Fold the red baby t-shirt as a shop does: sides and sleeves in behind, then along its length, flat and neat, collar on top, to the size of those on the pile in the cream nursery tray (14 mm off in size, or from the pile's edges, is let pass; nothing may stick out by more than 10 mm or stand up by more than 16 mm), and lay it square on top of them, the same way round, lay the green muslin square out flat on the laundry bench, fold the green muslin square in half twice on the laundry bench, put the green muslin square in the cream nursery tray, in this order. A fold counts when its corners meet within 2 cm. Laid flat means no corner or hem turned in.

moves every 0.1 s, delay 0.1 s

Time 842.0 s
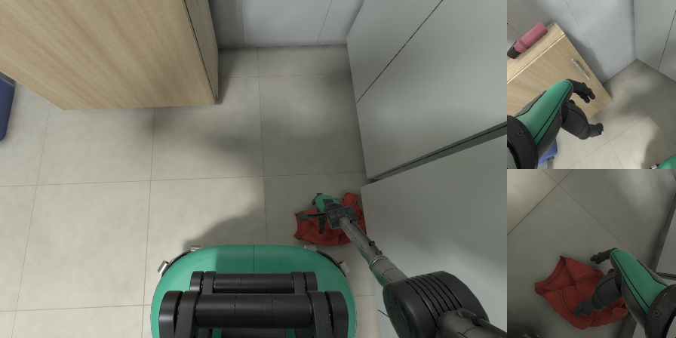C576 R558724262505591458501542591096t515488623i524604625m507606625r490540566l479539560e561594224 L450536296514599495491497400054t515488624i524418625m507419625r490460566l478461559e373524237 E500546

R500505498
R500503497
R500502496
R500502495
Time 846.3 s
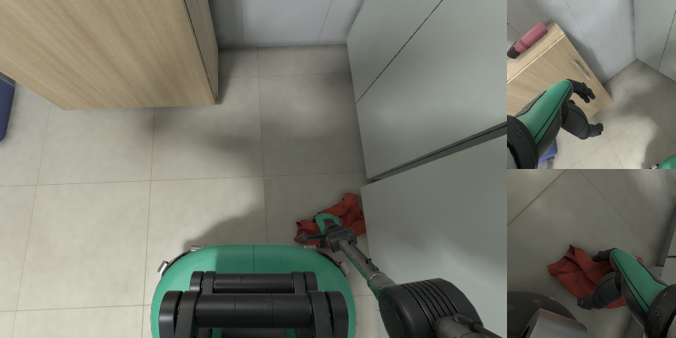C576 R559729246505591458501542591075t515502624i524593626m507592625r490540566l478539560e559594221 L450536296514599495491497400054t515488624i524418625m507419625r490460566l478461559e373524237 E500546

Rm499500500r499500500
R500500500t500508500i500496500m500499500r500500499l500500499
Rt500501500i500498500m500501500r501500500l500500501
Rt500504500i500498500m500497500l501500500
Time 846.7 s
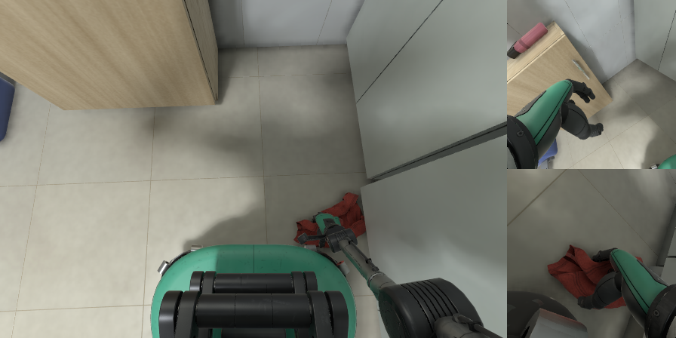C576 R559729246505591458501542591070t515505625i524592625m506590625r490540566l479539559e559594221 L450536296514599495491497400054t515488624i524418625m507419625r490460566l478461559e373524237 E500546

R500500500t500500499i500498500m500497500r500500501l500500501
Rt500502500i500499500m500499500
Rt500510499i500494500m500495499r500500499l500500499
Rt500501500i501500500m500499500r499500500l501500500
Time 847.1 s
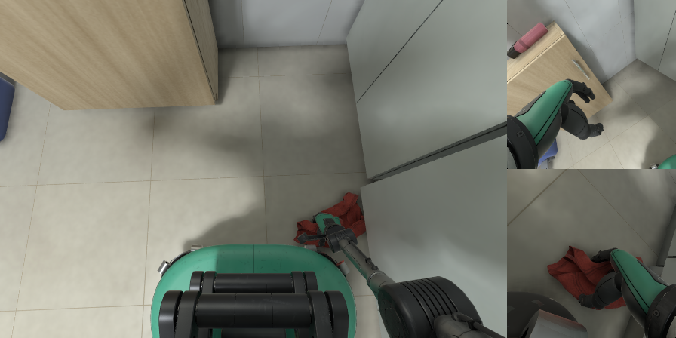C576 R559729247505591458501542591064t515509624i524589625m506587625r490540566l479539560e559594222 L450536296514599495491497400054t515488624i524418625m507419625r490460566l478461559e373524237 E500546

Rt500501500i500498500m500498500r500500501
R500500500t500499500r500500501
Rt500506500i499496500m500497500r500500499l500500499
Rt500502500i500498500m500498500r500500499l499500500
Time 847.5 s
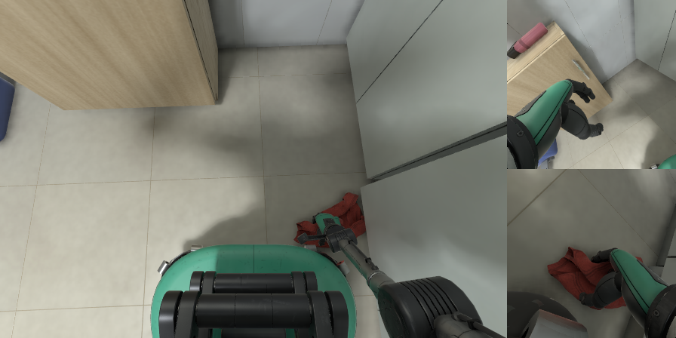C576 R559729246505591458501542591059t515512624i524587625m506585625r490540566l479539560e559594222 L450536296514599495491497400054t515488624i524418625m507419625r490460566l478461559e373524237 E500546

Rt500502500i500495500m500495500r499500500
Ri500495500r500500501
Rl501500500
Rt500508500i500497500m500497500r500500499l501500499
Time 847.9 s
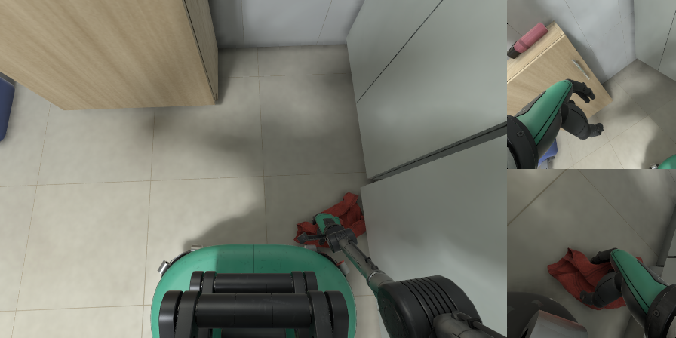C576 R559729247505591458501542591051t515515624i524582625m506581625r490540566l478539560e559594222 L450536296514599495491497400054t515488624i524418625m507419625r490460566l478461559e373524237 E500546

Rt500501500r501500500l501500500
R500500500t500502500i500498500r500501500
Rt500509498i500493499m500493498r500500499l500500499
Rt500501500i500499500m500499500r499500500l500500501
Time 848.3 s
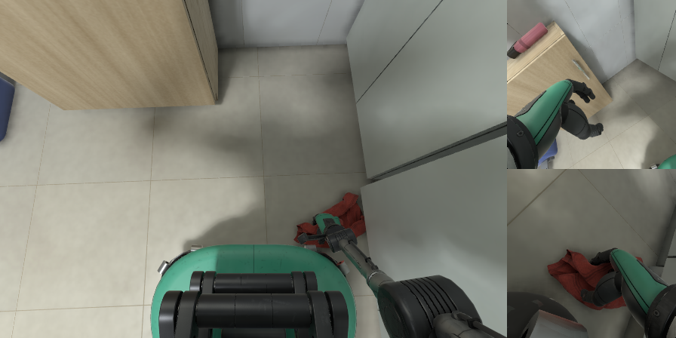C576 R559729246505591458501542591045t515518624i523579626m506578625r490540566l479539560e559594222 L450536296514599495491497400054t515488624i524418625m507419625r490460566l478461559e373524237 E500546

Rt500508499i500496499m500496499r500500498l500500499
Rt500498501i500499500m500500501r500500501l500500501
R500500500t500501500m500499500
Rt501510498i500494499m500494499r500500499l500500498
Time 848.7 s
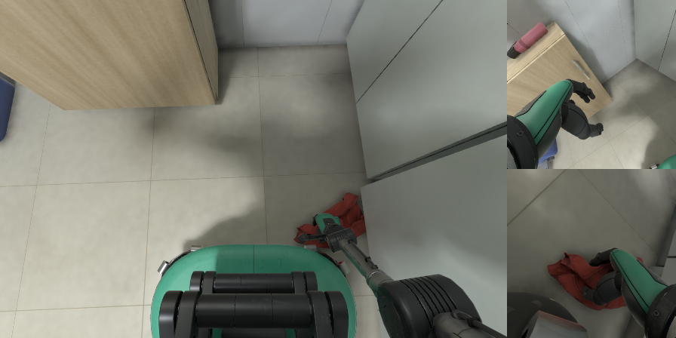C576 R559729247505591458501542591035t515524624i523574625m506574625r490540565l479539559e559594222 L450536296514599495491497400054t515488624i524418625m507419625r490460566l478461559e373524237 E500546

Rt500499500i500501500m500500501r500500501l501500500
Rt500507499i500497500m500496499r500500499l501500499
Rt500510498i499494500m500494499r500500497l501500497
Rt502521494i499489498m500489496r500500497l501500497
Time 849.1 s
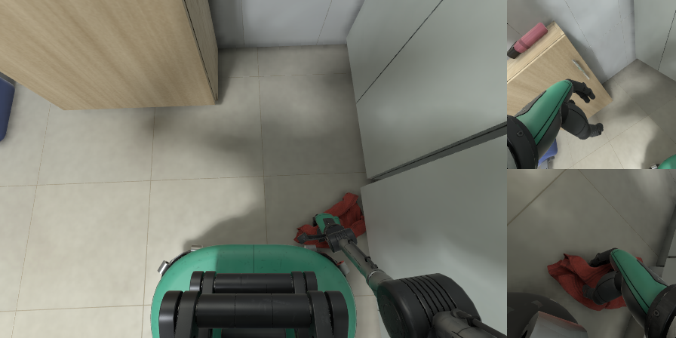C576 R559729247505591458501542591031t515527623i523573625m506572625r490540566l479539559e558594223 L450536296514599495491497400054t515488624i524418625m507419625r490460566l478461559e373524237 E500546

Rt502519494i499489498m500490497r500500497
Rt501511497r500500497l500500498
Ri500495499m500496500l500500498
Rt500506499i500494499m500495500r500500497l500500498
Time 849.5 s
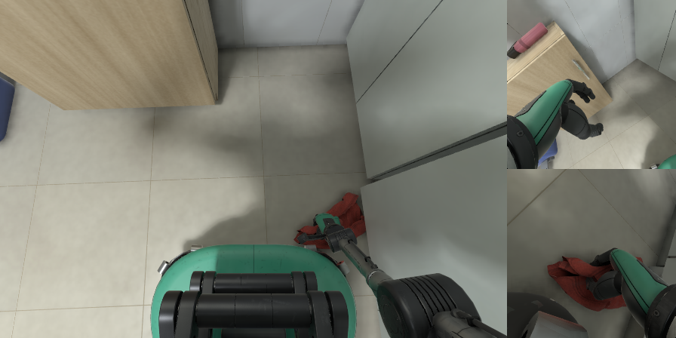C576 R559729247505591458501542591002t517545619i523562623m506562622r490540562l479539556e558594223 L450536296514599495491497400054t515488624i524418625m507419625r490460566l478461559e373524237 E500546

R500500501t501507498i500494499m499494499r500501497l500501498
Rt501510496i499492498m499492498l500501498
Rt501511496i499491498m499492498r500501498l500501498
Rt501510496i499492498m500493498
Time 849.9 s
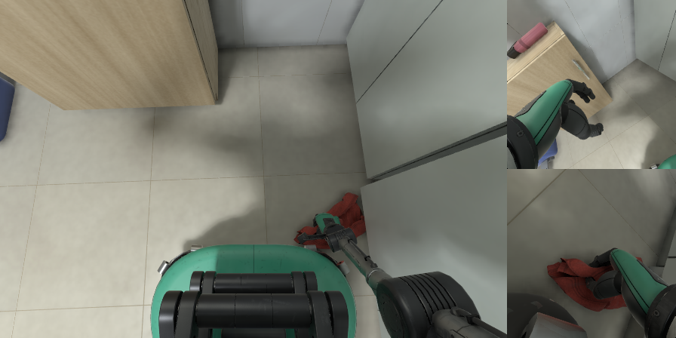C576 R559730247505591458501542591001t517545620i523561624m506560623r490541558l479540553e558594224 L450536296514599495491497400054t515488624i524418625m507419625r490460566l478461559e373524237 E500546

Rt501512495i499491497m500492497r499501499l500501499
Rt501514494i499490496m500491496l500501499
Ri499490497r500501499
R500500500r500501499
Rm500491496
Rt501515493m500490496r500501499
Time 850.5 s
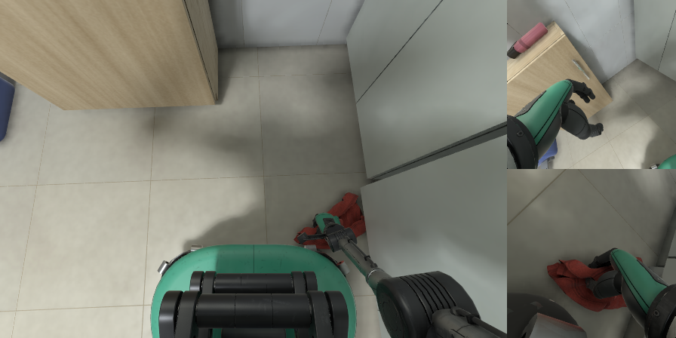C576 R559730247505591458501542591000t517544621i524559625m506559624r490542556l478541551e558594224 L450536296514599495491497400054t515488624i524418625m507419625r490460566l478461559e373524237 E500546

R500500500i498490496
hold
hold
Rt501516493
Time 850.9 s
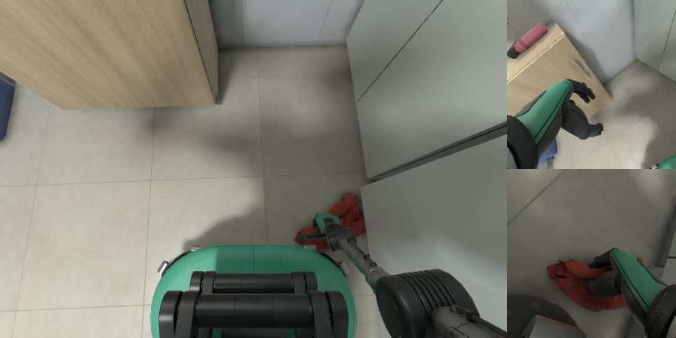C576 R559730247505591458501542591000t517544621i524559624m507559624r490543556l478541551e558594224 L450536296514599495491497400054t515488624i524418625m507419625r490460566l478461559e373524237 E500546

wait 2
R501497502
R500493503
R498491504m499490496
R498489504
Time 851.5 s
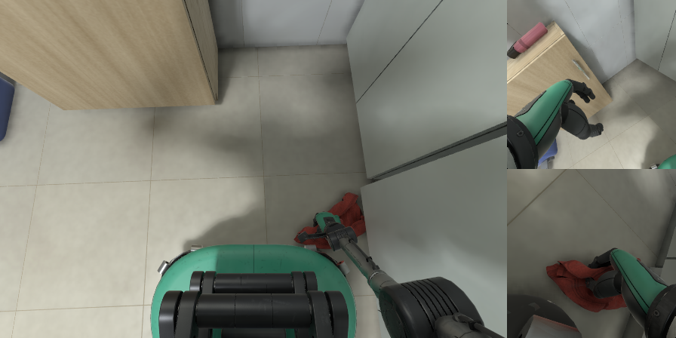C576 R559728248505591458501542591000t517544621i524559624m507559624r490543556l478541551e559594220 L450536296514599495491497400054t515488624i524418625m507419625r490460566l478461559e373524237 E500546

R498488505
R498487505
R499486506
R499486506
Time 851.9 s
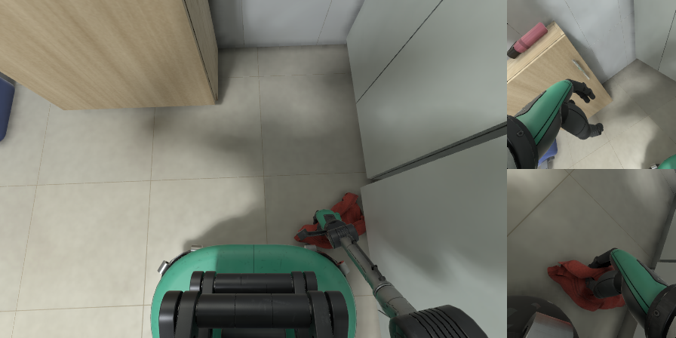C576 R558723250505591458501542591000t517544621i524559624m506559624r490543556l478541551e562594211 L450536296514599495491497400054t515488624i524418625m507419625r490460566l478461559e373524237 E500546

R498487506
R498488506
R499488506e508497493
R499489505e511497494
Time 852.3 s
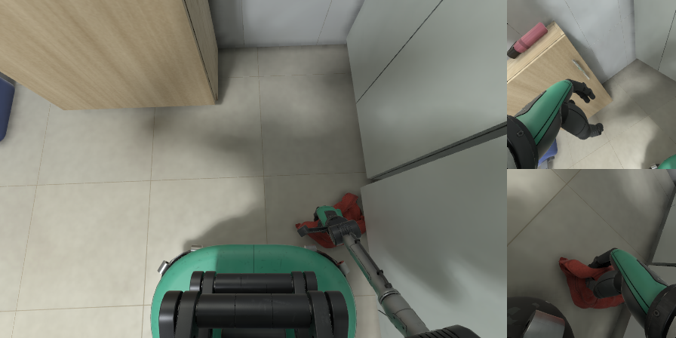C576 R557718252505591458501542591000t517544621i524559624m506559624r490543556l478541551e564592205 L450536296514599495491497400054t515488624i524418625m507419625r490460566l478461559e373524237 E500546

R499490503e509498495
R499492502e507498496
R499495502
hold
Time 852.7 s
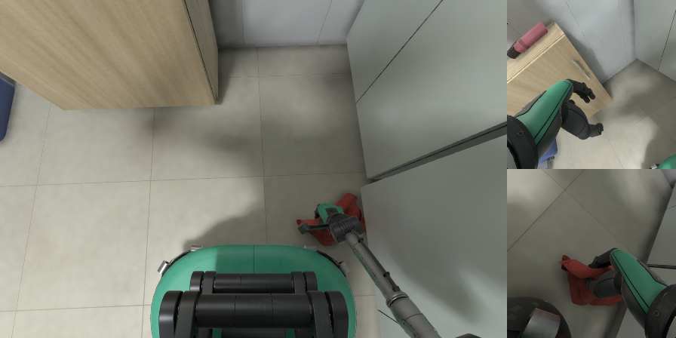C576 R557713254505591458501542591000t517544621i524559624m506559624r490543556l478541551e568591203 L450536296514599495491497400054t515488624i524418625m507419625r490460566l478461559e373524237 E500546

hold
R500500501
hold
hold
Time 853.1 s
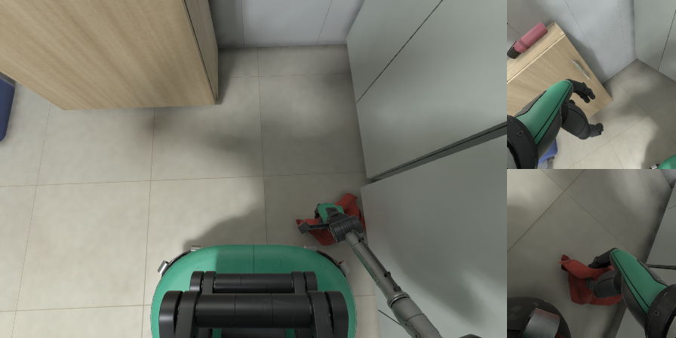C576 R557713254505591458501542591000t517544621i524559624m506559624r490543556l478541551e568591203 L450536296514599495491497400054t515488624i524418625m507419625r490460566l478461559e373524237 E500546

hold
hold
hold
hold
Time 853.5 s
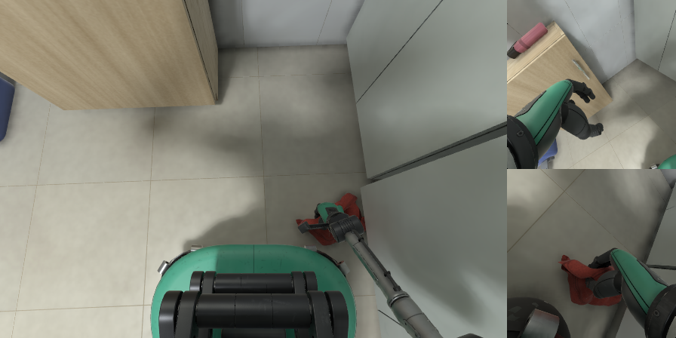C576 R557713254505591458501542591000t517544621i524559624m506559624r490543556l478541551e568591203 L450536296514599495491497400054t515488624i524418625m507419625r490460566l478461559e373524237 E500546

hold
hold
hold
hold
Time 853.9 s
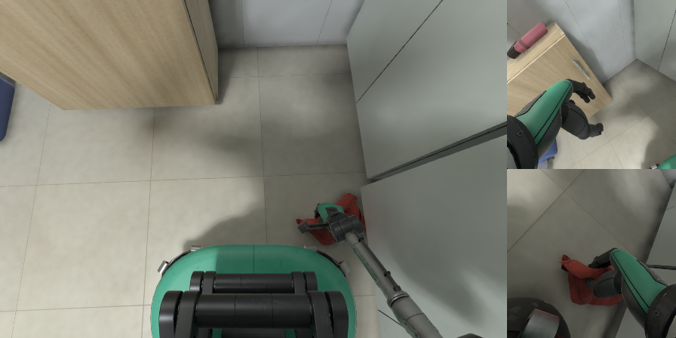C576 R557713254505591458501542591000t517544621i524559624m506559624r490543556l478541551e568591203 L450536296514599495491497400054t515488624i524418625m507419625r490460566l478461559e373524237 E500546

hold
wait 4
R499495504
R498491509501500500500
R497488512502500500500
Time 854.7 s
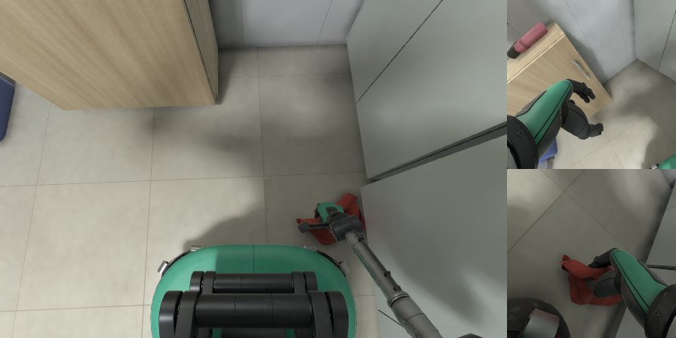C576 R557712255505591458501542591000t517544621i524559624m506559624r490543556l478541551e568591203 L450536296514599495491497400054t515488624i524418625m507419625r490460566l478461559e373524237 E500546

R496486514502500500500
R495485516502500500500
R495484516502500500500
R496483517502500500500
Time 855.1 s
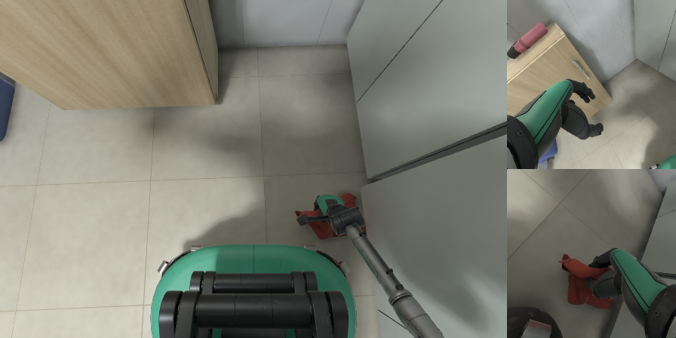C576 R555707261505592461501539592000t517544621i524559624m506559624r490543556l478541551e569591202 L450536296514599495491497400054t515488624i524418625m507419625r490460566l478461559e373524237 E500546

R496484517502500500500
R496485517502500500500
R496485515502500500500
R496487513502500500500
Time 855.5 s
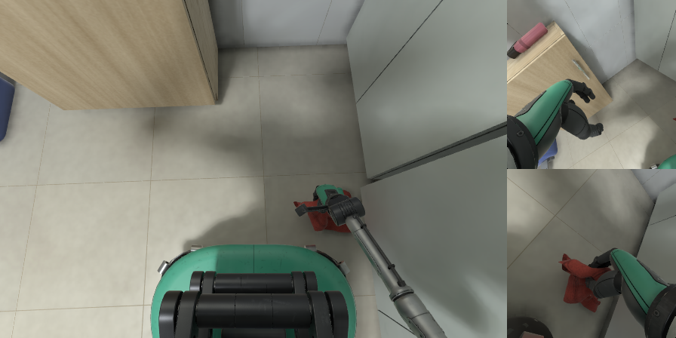C576 R553700269505593464501536593000t517544621i524559624m506559624r490543556l478541551e569591201 L450536296514599495491497400054t515488624i524418625m507419625r490460566l478461559e373524237 E500546

R497490510502500500500
R498494507
hold
hold
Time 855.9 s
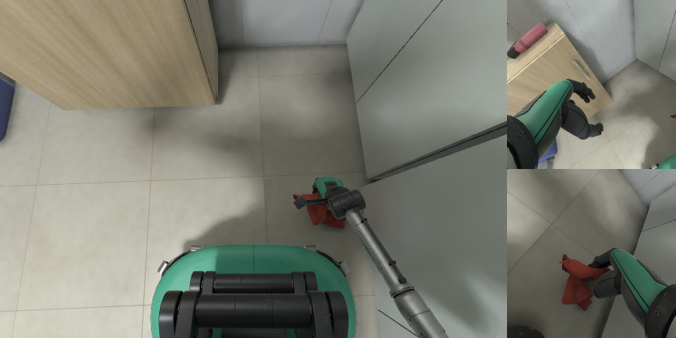C576 R552695273505594466501534594000t517544621i524559624m506559624r490543556l478541551e569591201 L450536296514599495491497400054t515488624i524418625m507419625r490460566l478461559e373524237 E500546

hold
hold
hold
hold
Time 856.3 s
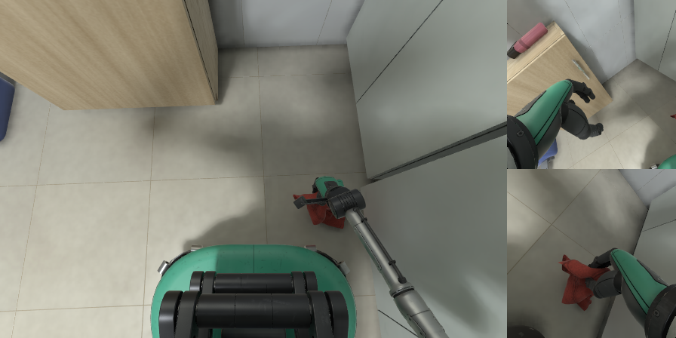C576 R552695273505594466501534594000t517544621i524559624m506559624r490543556l478541551e569591201 L450536296514599495491497400054t515488624i524418625m507419625r490460566l478461559e373524237 E500546

hold
B499502500
B496509500
B491521500
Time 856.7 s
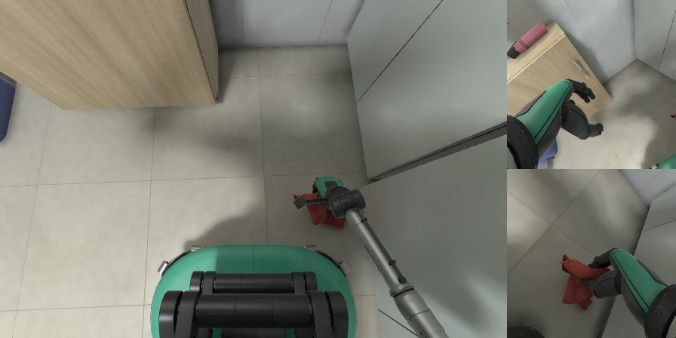C576 R551696273505594466501534594000t517544621i524559624m506559624r490543556l478541551e569591201 L450536296514599495491496400054t515488624i524418625m507419625r490460566l478461559e373524237 E500546

B487532499
B484539499
B483539499
B485535499
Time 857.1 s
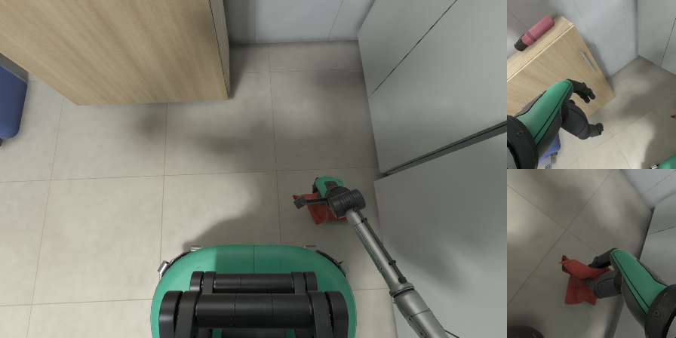C576 R552695273505594466501534594000t517544621i524559624m506559624r490543556l478541551e571591202 L450536296514599495491497400054t515488624i524418625m507419625r490460566l478461559e375524238 E500546

B488527500
B493515500
hold
hold
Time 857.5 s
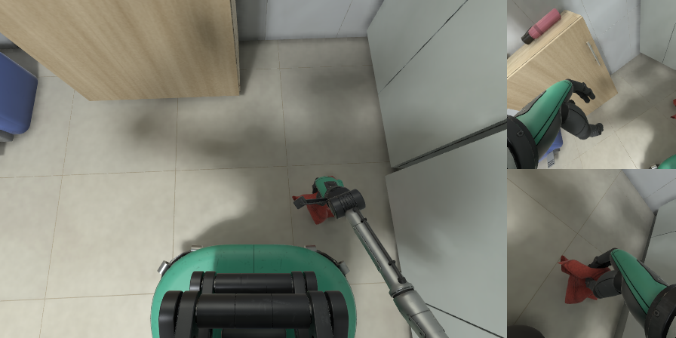C576 R552695274505594466501534594000t517544621i524559624m506559624r490543556l478541551e570591202 L450536296514599496491497400054t515488624i524418625m507419625r490460566l478461559e374524238 E500546

hold
hold
hold
hold
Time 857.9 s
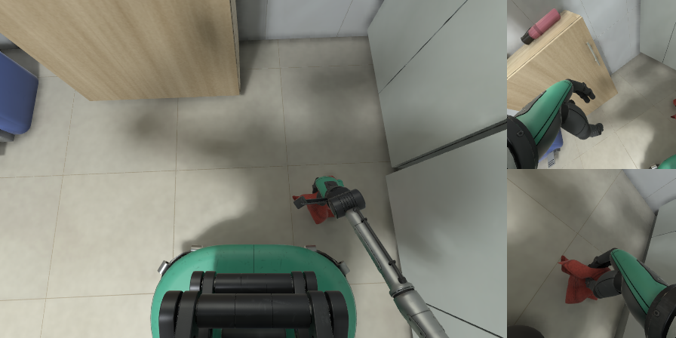C576 R552695273505594466501534594000t517544621i524559624m506559624r490543556l478541551e569591201 L450536296514599495491497400054t515488624i524418625m507419625r490460566l478461559e373524237 E500546

hold
hold
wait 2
R500499500 L500499500
R500495501e498496500 L500495499e501497500
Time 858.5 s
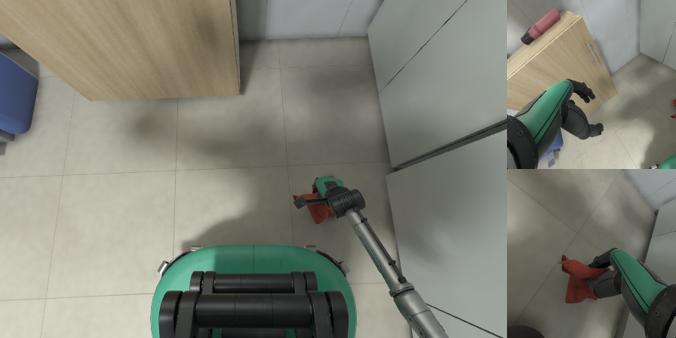C576 R552695273505594466501534594000t517544621i524559624m506559624r490543556l478541551e569591201 L450536296514599495491497400054t515488624i524418625m507419625r490460566l478461559e373524237 E500546

R500489502501500500500e497490500 L500489498501500500500e501493499
R500484503e496484501 L500483498e501487497
R500481502e495479502 L500480499e502481496
R500477502e496476501 L500476499e503479496
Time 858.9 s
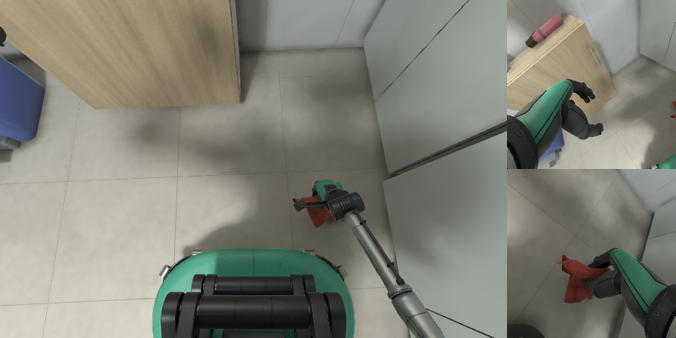C574 R552697278505594467501533594000t517544621i524559624m506559624r490543556l478541551e568594204 L450537299514599496491498400054t515488624i524418625m507419625r490460566l478461559e374528240 E500546

R500473501e497475499 L501473499501500500500e504480499
R500475500500500500500e497475499 L501475499e504481499
R500477500e497475500 L500477500e503479497
R500479500e497476501 L500479500e502478495
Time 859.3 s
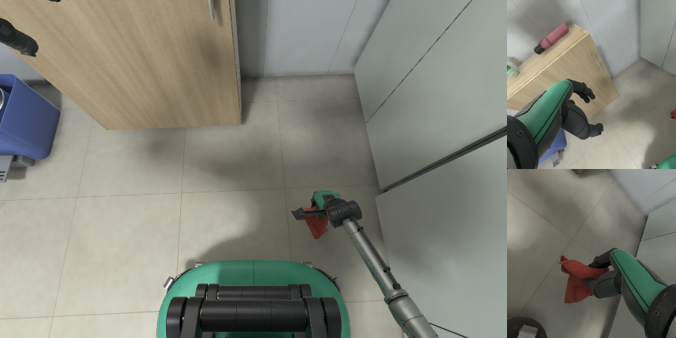C570 R552700285505594467501533594000t517544621i524559624m506559625r490543556l478541551e567597211 L450540305514599497491498400054t515488624i524418625m507419625r490460566l478461559e375534246 E500546

R500481499e496477502 L500481500e502479494
R500480500e497476502 L500480500e502480495
R501480500e497476503 L500480499e502479494
R500481500e496476503 L500481499e502479494
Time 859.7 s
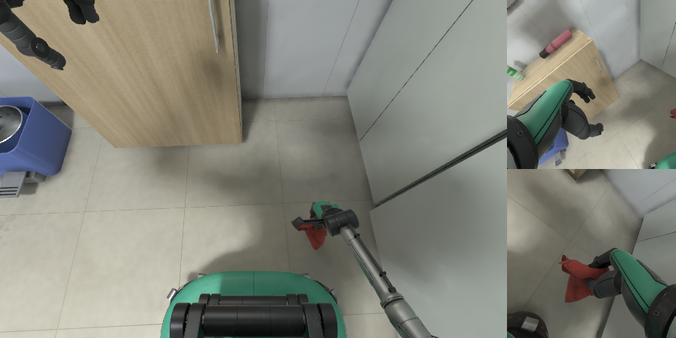C566 R552704291505594467501533594000t517544621i524559624m506559624r490543556l478541551e565600218 L450544311514599497491498400054t515488624i524418625m507419625r490460566l478461559e376538250 E500546

R500480499e497476502 L500481500e503480495
R500480500e497476503 L500481500e503480495
R500482499e496476504 L500481500e502479495
R500480500e497476503 L500480500e503480496
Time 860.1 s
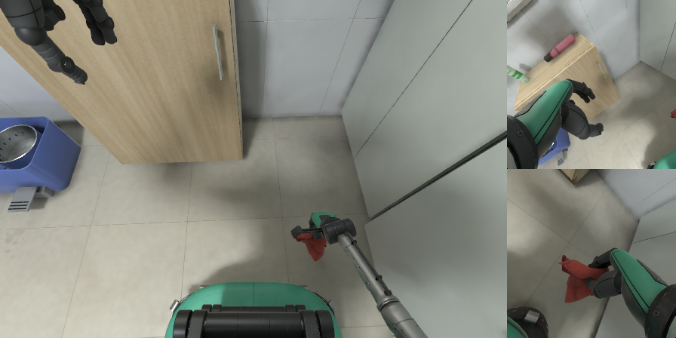C562 R552708297505594467501533594000t517544621i524559624m506559624r490543556l478541551e564602225 L450549317514599497491498400054t515488624i524418625m507419625r490460566l478461559e377541253 E500546

R501480499e497476503 L500480500e503480496
R500481499e497476503 L501481500e503480496
R500480499e497476503 L500481500e503480497
R500480499e497476503 L500481500500500500500e503481496
